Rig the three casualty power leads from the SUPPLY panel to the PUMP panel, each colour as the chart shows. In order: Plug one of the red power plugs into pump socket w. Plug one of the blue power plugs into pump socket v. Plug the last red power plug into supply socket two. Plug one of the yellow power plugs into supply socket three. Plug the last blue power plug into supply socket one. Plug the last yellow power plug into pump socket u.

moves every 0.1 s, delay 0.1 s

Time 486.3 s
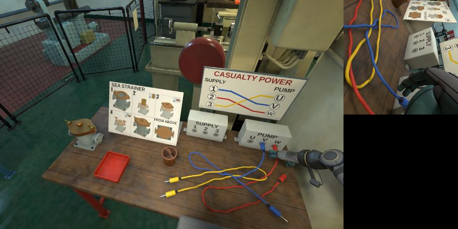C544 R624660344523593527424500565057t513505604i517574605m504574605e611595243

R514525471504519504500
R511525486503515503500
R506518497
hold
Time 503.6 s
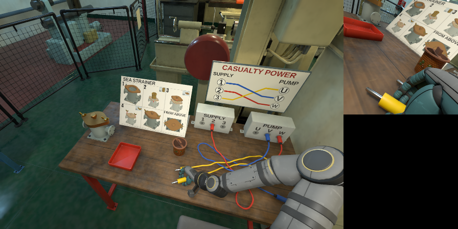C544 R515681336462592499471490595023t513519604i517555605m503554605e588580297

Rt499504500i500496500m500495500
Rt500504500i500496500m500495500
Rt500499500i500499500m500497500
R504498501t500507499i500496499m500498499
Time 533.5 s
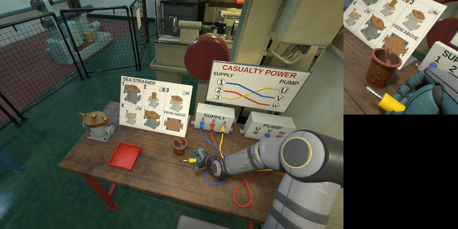C544 R530664357466593511503489599015t513522604i518549605m503551605e565557289

R535449515501513493500i499487495
R547463514502517492500m500493497
R554476514502520491500
R555487515503522491500
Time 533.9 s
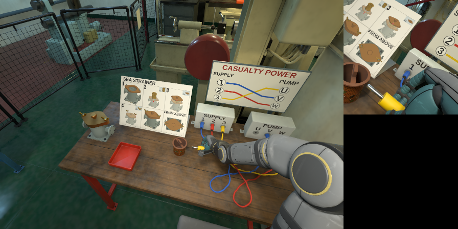C544 R543651362476595518519487597015t514522605i517549605m504550605e558550279

R553493515503523492500
R551497515503524493500
R549500514503524494500
R548501514503524495500
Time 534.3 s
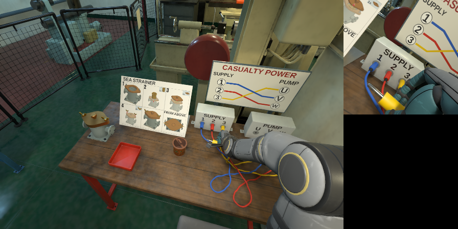C544 R560649367489596525542481589015t515522605i517549605m504549605e553550280

R546501513503525497500
R545501511502525498500
R544501509502525499500
R543501507502525500500t499520494m500496498
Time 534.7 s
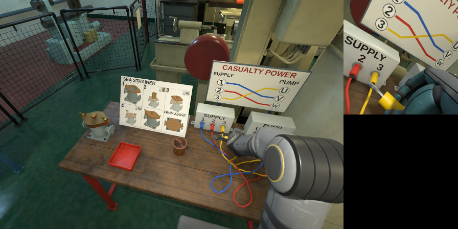C544 R575649371499596530564478573014t515522605i517549605m504549605e551552285

R543501505502525502500
R542501502502525503500
R542500500502524503500
R540501498502524504500t497519493i500486494e506508511
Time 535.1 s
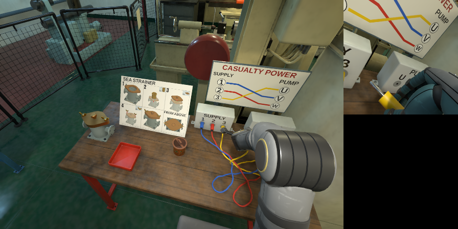C544 R589649373505595531583479552014t516523605i516550605m503549605e550555290

R540502497502524505500
R540503497502524505500
R540505497502524505500
R539509499502524505500
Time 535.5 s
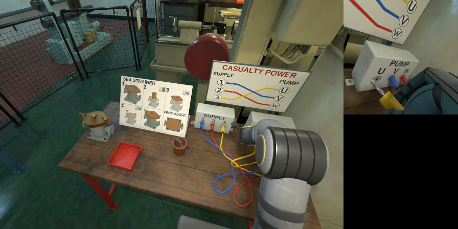C544 R602650372508595531595483527014t516523604i516550605m503549604e554558294

R537514502503524506500t496519494
R532521506503524506500
R526527510504523506500
R518533513505523505500
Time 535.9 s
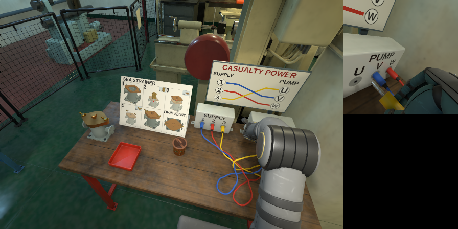C544 R612656373510594532599489500014t515522604i516550605m503549604e559565301

R512537516506522505500
R507535516505519504500
R505528513504512502500
R503518508
